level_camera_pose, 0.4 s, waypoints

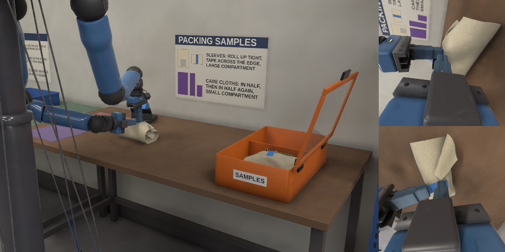R -242 465 1788, 7 99 8, 58 -10 80, 0. L -268 468 1752, 57 17 80, -10 99 -14, 2. Base. Camera 560, 0 27 96, 100 0 0
R440616697507599508558490580000 L433617688557517580490599486002 B500500500

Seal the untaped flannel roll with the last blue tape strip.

R441617699507599508558489580000 L434617690557517580490599486000
